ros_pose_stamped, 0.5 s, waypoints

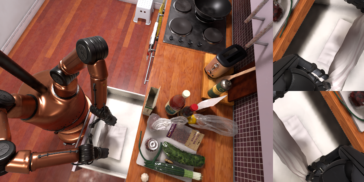R 464 130 882, -23 -31 -92, 54 75 -38, 1, tips 14 27 105, 22 39 104, 5 41 105, -10 38 102. L 338 246 881, -32 -22 -92, -75 -54 39, 0, tips 14 -28 105, 21 -41 105, 2 -38 105, -10 -39 102. Camera 549 261 1833, -29 24 -93, 52 85 6
right_pose: {position: {x: 0.4642, y: 0.1300, z: 0.8815}, orientation: {x: -0.301, y: -0.933, z: 0.186, w: 0.062}}
right_gripper: {position: 0.0006}
right_thumb: {thumb_x: 0.0135, thumb_y: 0.0270, thumb_z: 0.1055}
right_index: {index_x: 0.0217, index_y: 0.0390, index_z: 0.1045}
right_middle: {middle_x: 0.0045, middle_y: 0.0413, middle_z: 0.1055}
right_ring: {ring_x: -0.0105, ring_y: 0.0383, ring_z: 0.1025}
left_pose: {position: {x: 0.3383, y: 0.2455, z: 0.8814}, orientation: {x: 0.872, y: -0.448, z: -0.092, w: 0.175}}
left_gripper: {position: 0.0000}
left_thumb: {thumb_x: 0.0142, thumb_y: -0.0279, thumb_z: 0.1046}
left_index: {index_x: 0.0207, index_y: -0.0413, index_z: 0.1052}
left_middle: {middle_x: 0.0021, middle_y: -0.0383, middle_z: 0.1053}
left_ring: {ring_x: -0.0103, ring_y: -0.0385, ring_z: 0.1024}

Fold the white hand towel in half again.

right_pose: {position: {x: 0.4513, y: 0.1167, z: 0.8575}, orientation: {x: -0.298, y: -0.925, z: 0.225, w: 0.075}}
right_gripper: {position: 0.0000}
right_thumb: {thumb_x: 0.0147, thumb_y: 0.0518, thumb_z: 0.0953}
right_index: {index_x: 0.0168, index_y: 0.0300, index_z: 0.1004}
right_middle: {middle_x: 0.0042, middle_y: 0.0347, middle_z: 0.1017}
right_ring: {ring_x: -0.0104, ring_y: 0.0382, ring_z: 0.1025}
left_pose: {position: {x: 0.3244, y: 0.2306, z: 0.8574}, orientation: {x: 0.863, y: -0.443, z: -0.113, w: 0.213}}
left_gripper: {position: 0.0004}
left_thumb: {thumb_x: 0.0150, thumb_y: -0.0502, thumb_z: 0.0956}
left_index: {index_x: 0.0160, index_y: -0.0289, index_z: 0.0991}
left_middle: {middle_x: 0.0038, middle_y: -0.0327, middle_z: 0.1018}
left_ring: {ring_x: -0.0103, ring_y: -0.0390, ring_z: 0.1024}
